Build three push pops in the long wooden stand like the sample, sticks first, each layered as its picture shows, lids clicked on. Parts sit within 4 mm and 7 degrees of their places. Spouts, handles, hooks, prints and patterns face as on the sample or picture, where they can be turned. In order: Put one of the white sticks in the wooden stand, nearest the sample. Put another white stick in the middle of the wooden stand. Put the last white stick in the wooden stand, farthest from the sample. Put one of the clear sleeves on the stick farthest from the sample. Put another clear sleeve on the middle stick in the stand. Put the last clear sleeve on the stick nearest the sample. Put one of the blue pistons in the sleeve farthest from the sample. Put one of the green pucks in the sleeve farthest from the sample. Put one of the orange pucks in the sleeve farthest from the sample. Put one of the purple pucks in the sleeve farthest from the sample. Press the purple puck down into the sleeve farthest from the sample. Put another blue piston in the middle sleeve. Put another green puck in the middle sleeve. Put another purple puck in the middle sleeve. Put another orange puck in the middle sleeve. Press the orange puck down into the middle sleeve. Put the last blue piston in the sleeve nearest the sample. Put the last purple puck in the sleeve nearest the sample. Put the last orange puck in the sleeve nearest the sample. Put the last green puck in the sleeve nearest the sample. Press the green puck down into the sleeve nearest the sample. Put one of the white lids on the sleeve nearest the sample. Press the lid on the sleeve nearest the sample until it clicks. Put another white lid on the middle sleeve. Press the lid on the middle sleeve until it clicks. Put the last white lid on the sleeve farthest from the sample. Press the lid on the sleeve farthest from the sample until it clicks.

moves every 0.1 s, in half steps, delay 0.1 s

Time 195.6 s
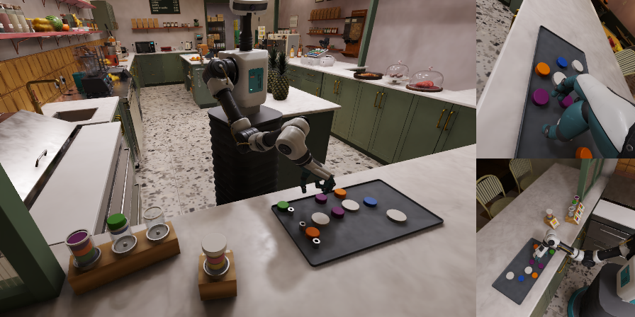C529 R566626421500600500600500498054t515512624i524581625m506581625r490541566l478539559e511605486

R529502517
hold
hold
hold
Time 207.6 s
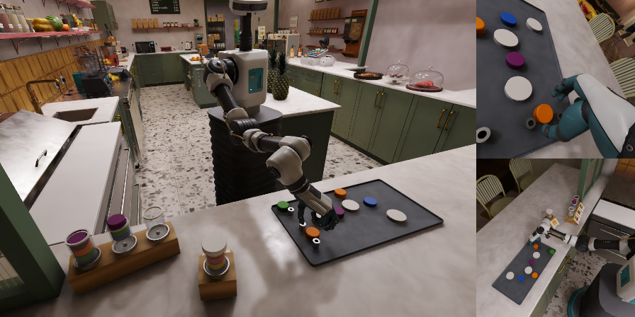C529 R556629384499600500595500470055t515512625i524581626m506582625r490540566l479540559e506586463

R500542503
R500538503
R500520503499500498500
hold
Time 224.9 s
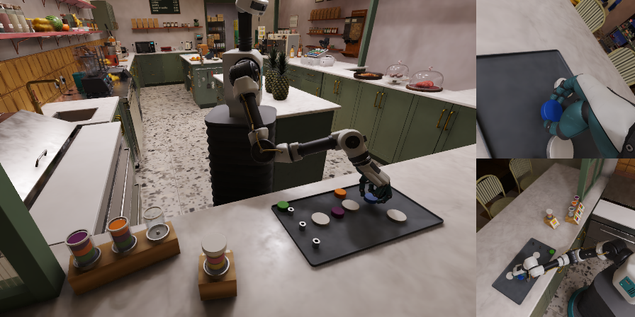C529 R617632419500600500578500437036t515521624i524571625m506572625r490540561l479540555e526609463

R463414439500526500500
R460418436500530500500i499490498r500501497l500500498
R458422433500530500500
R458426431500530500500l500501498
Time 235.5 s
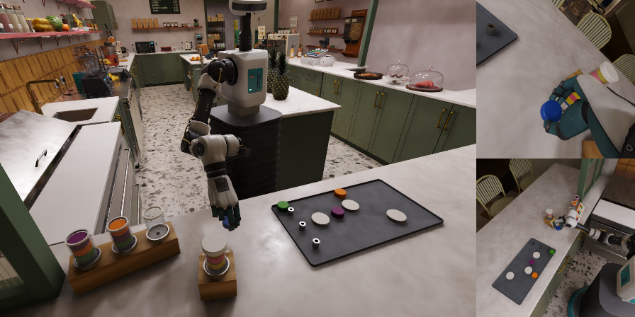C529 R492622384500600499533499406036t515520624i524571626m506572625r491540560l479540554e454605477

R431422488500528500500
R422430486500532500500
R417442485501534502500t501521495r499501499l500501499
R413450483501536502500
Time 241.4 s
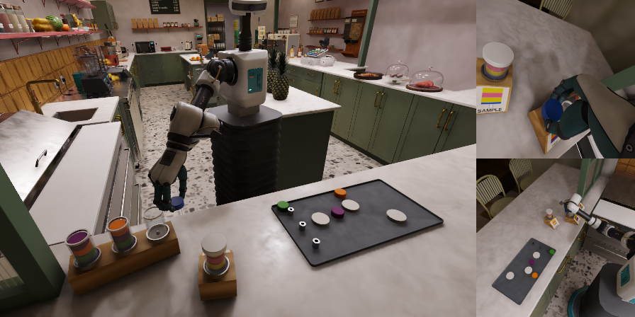C529 R456597375500600500458500409037t515522624i524573625m507574625r490541557l479540552e448590466

R436490497500482500500r500501499l500501499
R449512497499488498500
R463520498499492498500
R483514502
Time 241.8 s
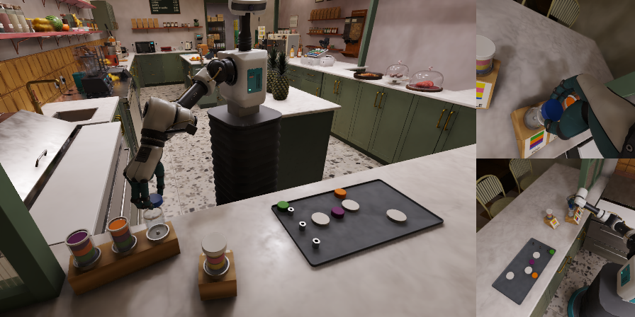C529 R444597374500600500469500405037t515522624i524573625m507574625r490542556l478541551e431580469

hold
hold
hold
hold
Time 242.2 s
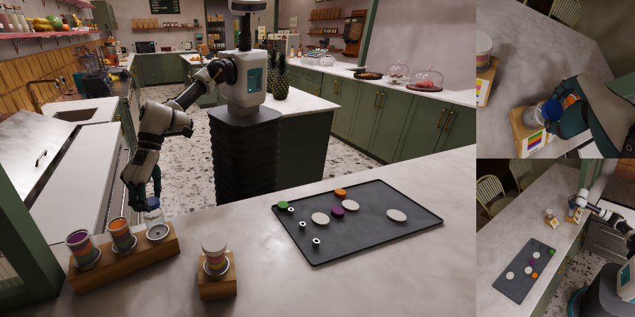C529 R442598374500600500470500405037t515522624i524573625m507574625r490542556l478541551e427578471

hold
R500498500
hold
hold
hold
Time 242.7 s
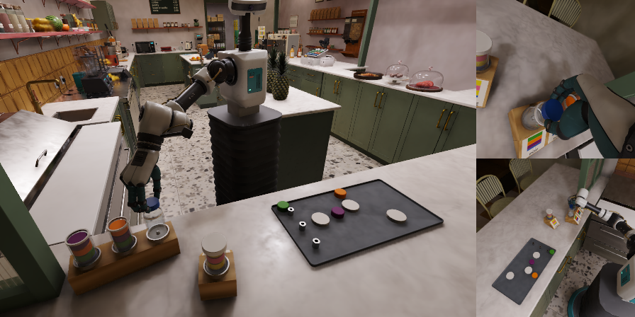C529 R442598374500600500469500405037t515522624i524573625m507574625r490542556l478541551e427578471

R500512503t503524494i499488498m499488497r500501500l500501500
R500528503t505536487i498481495m499481494
R500530503t505540484i497479494m499480492
R500520503t504533489i498484496m499484495
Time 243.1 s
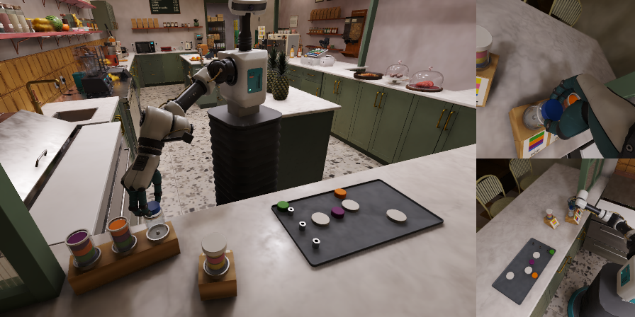C529 R442602374500600500470500405035t516522624i524572625m506573625r490543556l478542551e427579472

R500508503t503528491i498486496m499486495r500500499
Rt503531490i498485497m500485496
Rt503535488i498483496m500484495
Rt503539485i498481495m500482494
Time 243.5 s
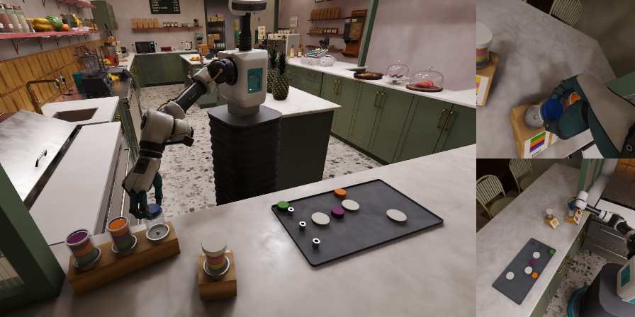C529 R442604374500600499470499405035t516522624i524572625m506573625r490543556l478542551e427580472

Rt502531489i498485496m500485495
Rt500511498i499495499m500495499
Rt500499500i499501500m500501500
Rt500497500i500504500m500503500
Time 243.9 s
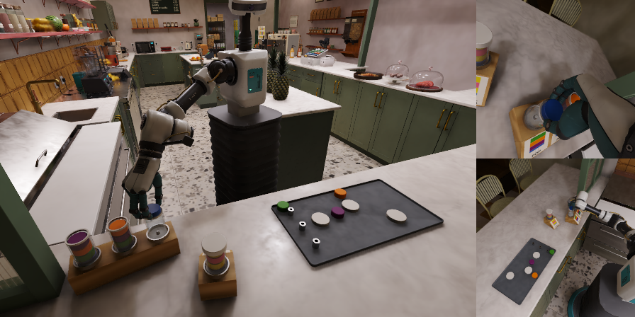C529 R442604374500600499470499405037t516521624i524572625m506573624r490543556l478542551e427580472

Rt500496500i500505500m500506501
Rt499490500i500510500m500511501r500499504l501498503
Rt499491500i500506500m501513502l500499503
Rt499496500m501512502r500498506l501498505
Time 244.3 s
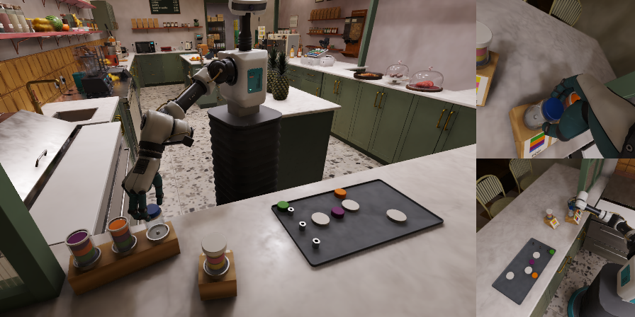C529 R442604374500600499470499405053t516513624i524581625m506580625r490542558l478541553e427580472

R503494503m501500500l500499503
R504474505t500502500m500495500r500500502
R507454505500498500500r500500502l500500502
R525450507500490500500r500500502
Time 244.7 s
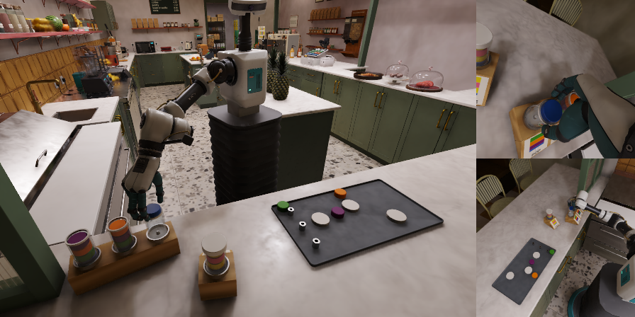C529 R442603374500600500469500405057t515511624i524582625m507584625r490541562l478540556e426580472

R549456513500484500500r500500502
R574476520500476500500r500500502l501500502
R593490524500468500500
R603502527500464500500
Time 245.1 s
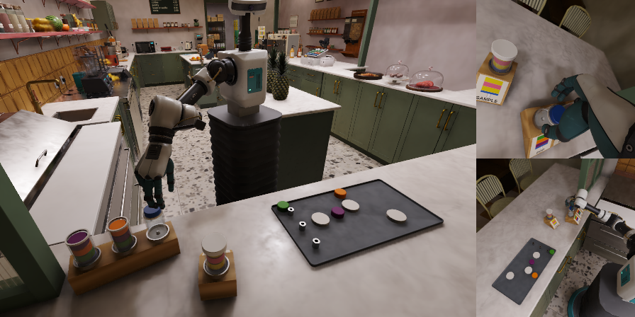C529 R451595376500600500481500402055t515512624i524582625m506582626r490541565l478539558e429580470

R606510527500462500500r500500501
R603516527500464500500
R603518527500464500500
R602520525500464500500
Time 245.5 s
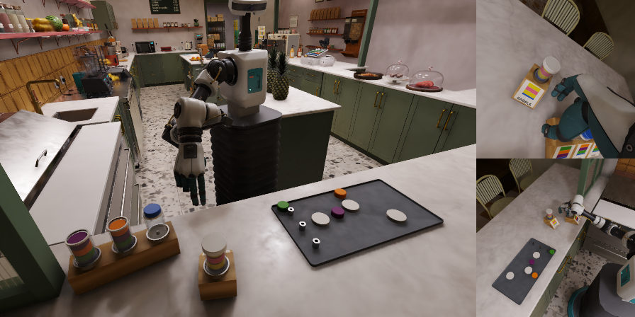C529 R474598382500600500508500400055t515512624i524582625m506582626r490541566l479539559e441589469

R603522527500464500500
R603524527500466500500
R602524528500466500500
R600526526500466500500
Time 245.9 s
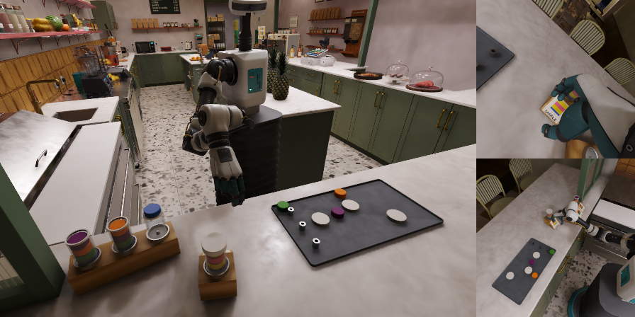C529 R498604387500600500537500407055t515512624i524582625m506582626r490541566l479539560e458599469

R602526528499464498500
R600526526499466498500
R600526526500466500500
R600528526500468500500
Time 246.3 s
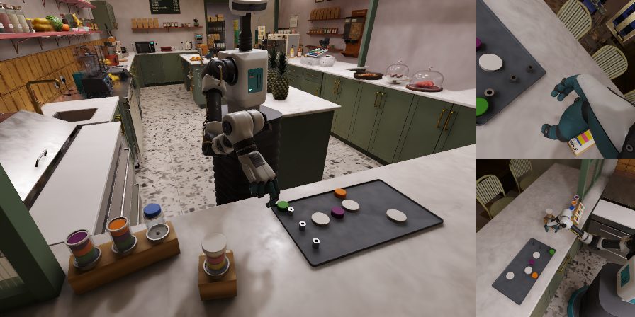C529 R520610392500600500559500419055t515512624i524582625m506582626r490541566l479539560e477604472

R602528528500468500500
R599528528500468500500
R598526526499468498500
R598528526499468498500
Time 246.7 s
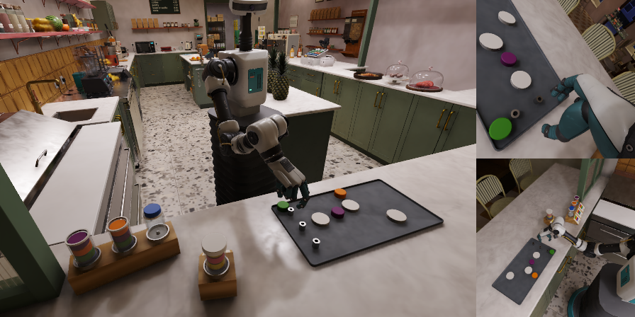C529 R542617397500600500577500437055t515512624i524582625m506582626r490541566l479539560e494605476

R599526525500470500500
R602526528500470500500
R602526528499472498500
R598526526499474498500
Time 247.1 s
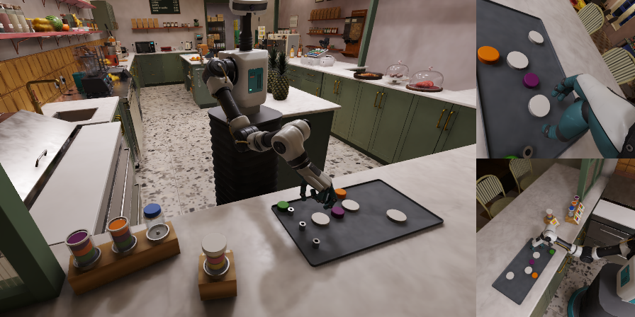C529 R563623402500600500590500456055t515512624i524582625m506582626r490541566l479539560e509601479

R592524526500478500500
R574516520500486500500
R554508516499492498500
R528502510
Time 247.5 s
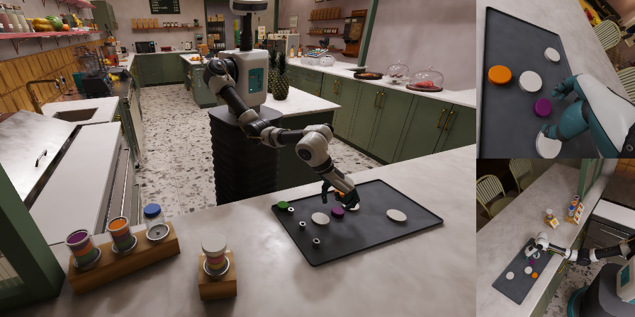C529 R581629407500600500595501469055t515512624i524582625m506582626r490541566l479539560e520594480

hold
hold
hold
hold
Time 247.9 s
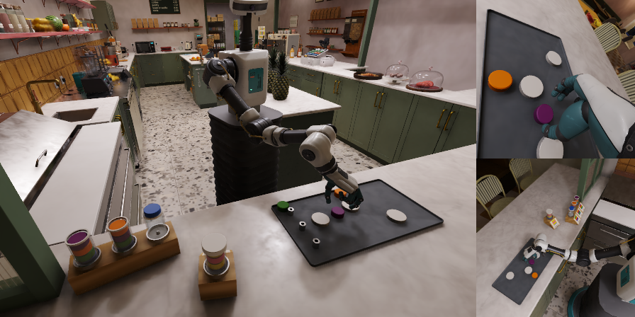C529 R584629407500600500595500470055t515512624i524582625m506582626r490541566l479539560e522593481

R501518502
R500538500
R498546501
R498536501
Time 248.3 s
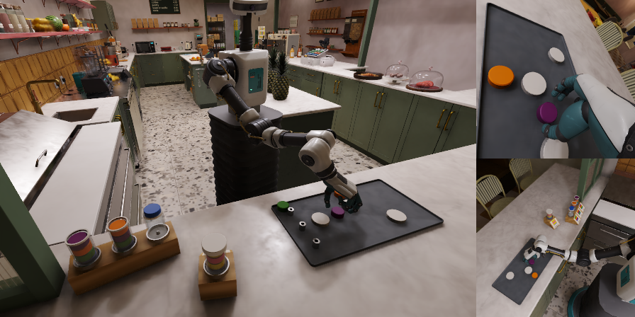C529 R584635407500600500595500470055t515512624i524582625m506582626r490541566l479539560e521593481

R500520503
R501506504
hold
hold
R500496503
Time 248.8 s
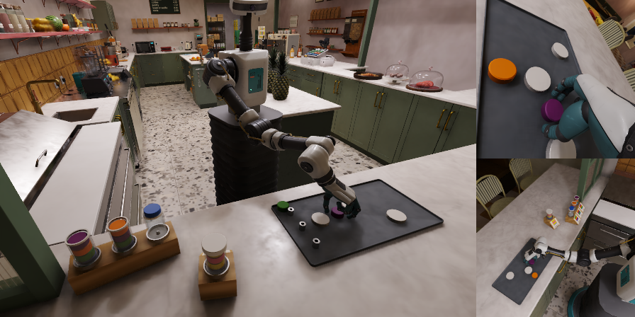C529 R584639407500600500595500470055t515512624i524582625m506582626r490541566l479539560e521594481

hold
Rt500505500i499495500m500494500
hold
Ri500495500m500494500
Rt500504500i500495500m500494500
Rt500504500i500495500m500494500
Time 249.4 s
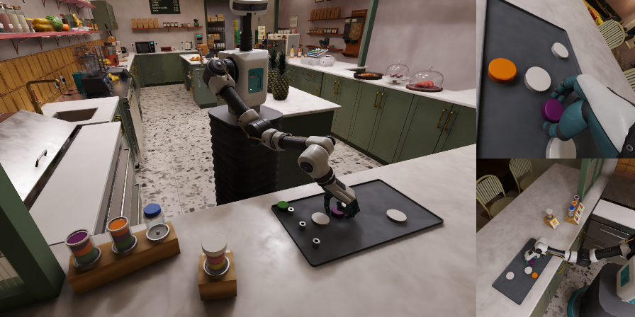C529 R584639407500600500595500470045t515517624i524577625m506576626r490541566l479539560e521594481

Rt500504500i500495500m500494500
Rt500499500i500495500m500499499
Ri500495500
Rt500505499i500499500m500497499
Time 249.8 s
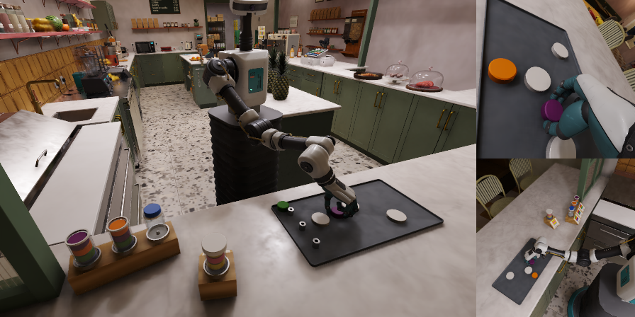C529 R584639407500600500595500470038t515518625i524571626m506571626r490541566l479539560e521594481

Rt500513498i500498499m500494499r500500498l500500498
Rr500500497
Rt501512498i499495499m500493498r500500497l501500497
R497484503t501512498r500500497
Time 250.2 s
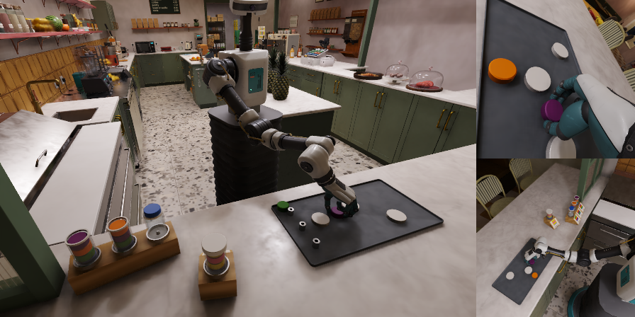C529 R583639407500600500595500470036t515520624i524571625m506570625r490541564l479539558e521594481

R494464502t501513498i499494499r500500497l501500498
R478442496500502500500m500492498r500500497l500500498
R452432491500506500500r500500497l500500498
R429432485500508500500l500500498
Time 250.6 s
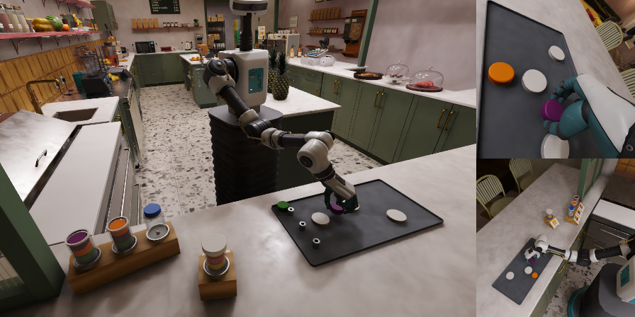C529 R581633406500600500595500469035t515520624i524570625m507570625r490540561l479540555e520594481

R415440482500510500500t501515497m499492497r500501497l500501498
R409446481501510502500t501517497i499493499m499491497l500501498
R409452481501510502500t501518496i499492498
R406454481500512500500r499501499l500501499
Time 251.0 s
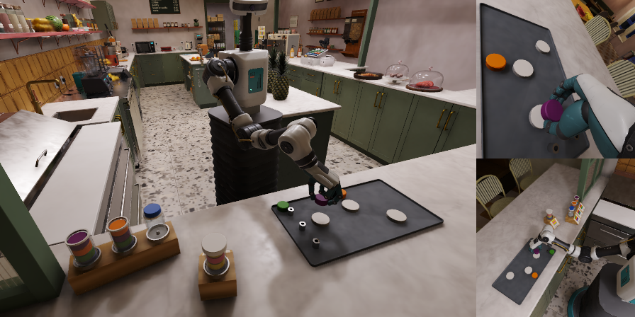C529 R564620402500600500593499463035t515520624i524570625m506570625r491541557l479540552e510599477

R406458481500512500500l500501499
R404458478501512502500
R402462479501510502500r500501499
R402464479500510500500
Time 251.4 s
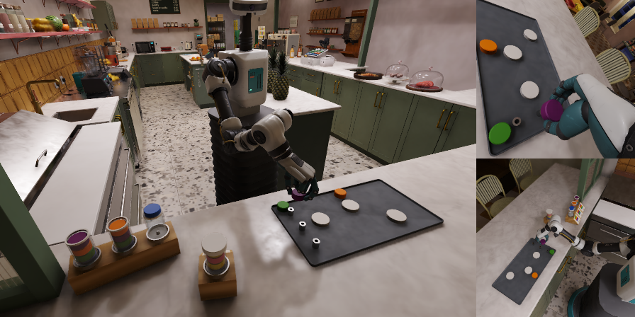C529 R543611398500600500589500454035t515520624i524570625m506570625r490542557l478542551e495600472

R402464479500512500500
R402466479500512500500
R403468481500510500500
R403470481500510500500
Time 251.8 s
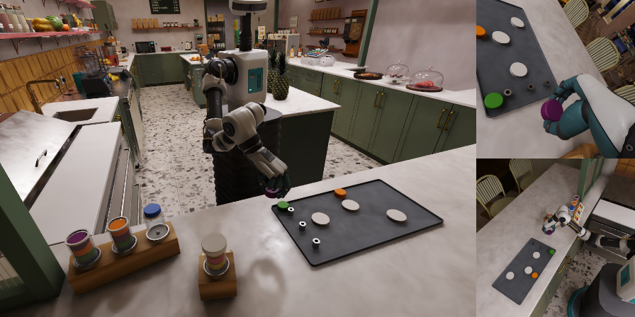C529 R525605393500600500585500448035t515520624i524570625m506570625r490543556l478542551e476598466

R402470479500512500500
R402470479500512500500
R401472478500512500500
R398474478500510500500
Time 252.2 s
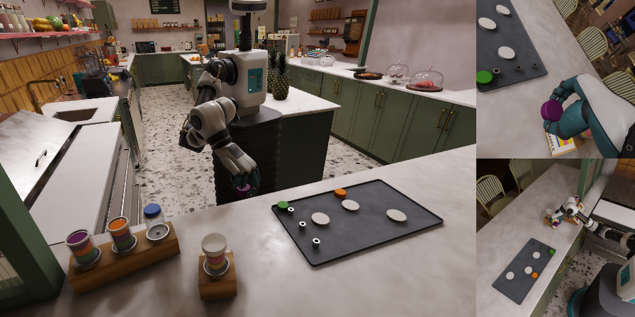C529 R501599388500600500580500440035t515520624i524570625m506570625r490543556l478542551e454591464

R399476479500510500500
R402478479500512500500
R401480478500512500500
R399482479500510500500
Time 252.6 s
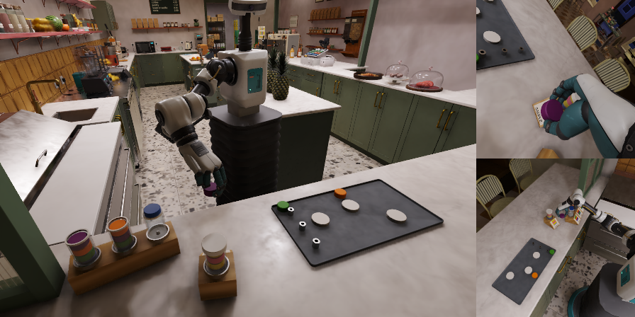C529 R478594383500600500575500434035t515520624i524570625m506570625r490543556l478542551e435580466

R398486478500510500500
R401492478498510501500
R402500479498508501500t501517496m500490496
R416508483500506500500
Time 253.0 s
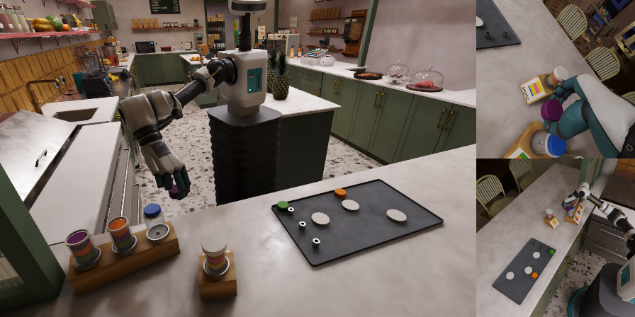C529 R456592377501600500570500428035t515520624i524570625m506570625r490543556l478542551e425569468

R437512489
R463512495500502503500
R487504501
hold
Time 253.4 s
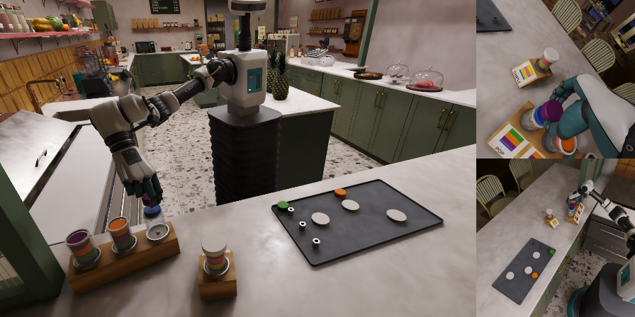C529 R442595374500600500568500426035t515520624i524570625m506569625r490543556l478542551e423566468

hold
hold
hold
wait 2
R504496505
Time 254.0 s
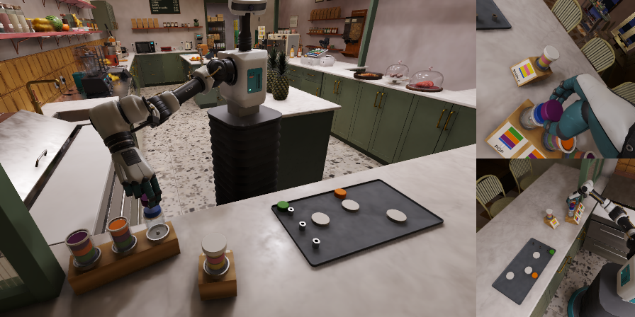C529 R442595374500600500567500426035t515520624i524570625m506569625r490543556l478542551e423566468

hold
hold
hold
R500510503t502528492i498488497m500486495
R500524500t504540485i498481494m500480491
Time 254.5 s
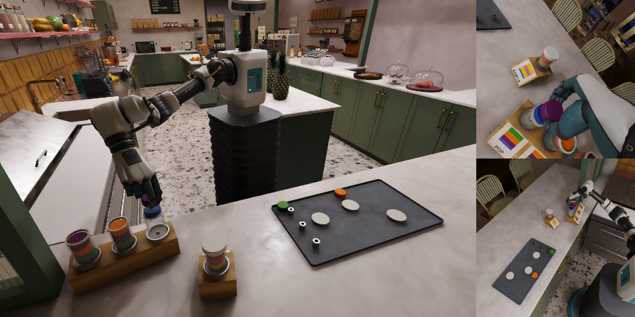C529 R442595374500600500567500426035t515520624i524570625m506569625r490543556l478542551e423566468

R501526502t504541484
R503522503t504541484i498480494m499478491
R501520504
R501522504t504541484
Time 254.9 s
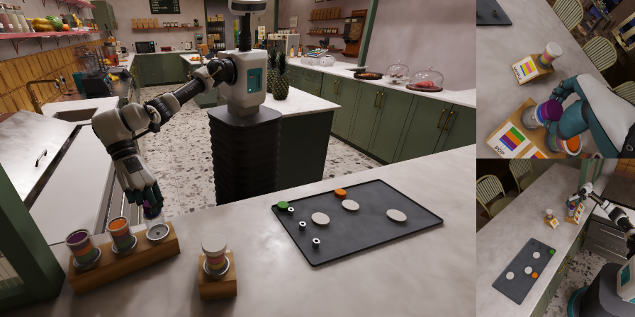C529 R442601374500600500567500426033t516521624i525569625m507569625r490543556l478542551e424568469

R501516504
hold
hold
Rt503532490i497485496m499483494
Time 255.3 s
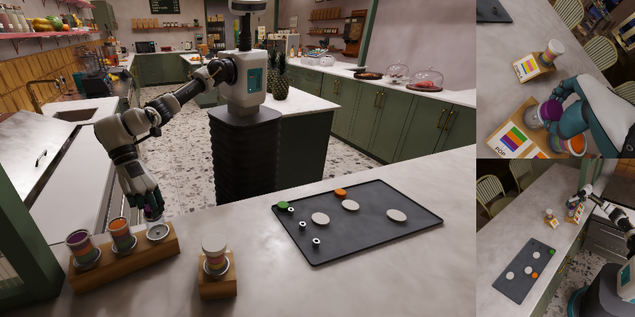C529 R442604374500600500567500426033t515521624i525569625m507569625r490543556l478542551e424569469

Rt501511498i499495499m500494498
Rt500499500i500501500m500501500
Rt500497500i501503500m500503500
Rt500496500i500505500m500505500
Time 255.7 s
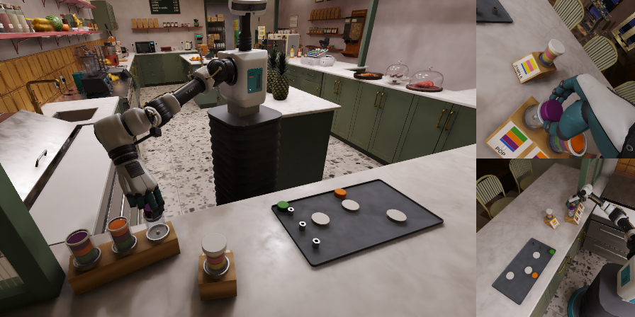C529 R442604374500600500567500426037t515518624i525571625m506570625r490543556l478542551e424569469

Rt500491500i500512500m500513501r500500503l500500503
Ri499509500m500514501r500499504l500499503
Rt500497500i499505500m500513501r500498507l501498506
R501500504m500508501r500499504l500499503
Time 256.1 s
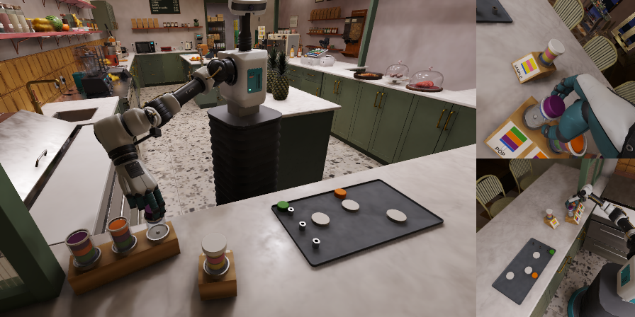C529 R442604374500600499567500426055t515511624i525581625m506580625r490542559l478541553e424569469

Rt500502500r500501503l500500503
R501494504m500497500r500500502l500500502
R501476504m500494500r500499503
R507458505
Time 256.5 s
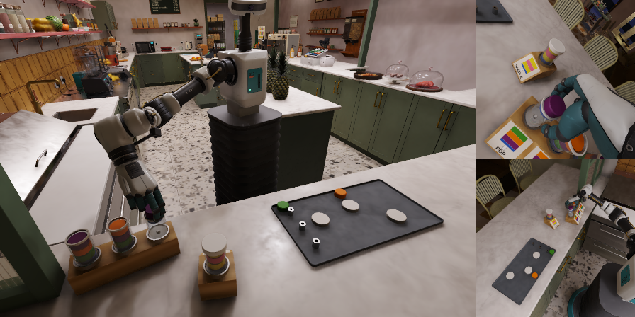C529 R442604374500600500567500426057t515512624i524581625m506585625r490541564l478540558e423569469

R523454511500494500500l501500501
R543466521500488500500
R570478531500482500500l500499501
R594488540500476500500
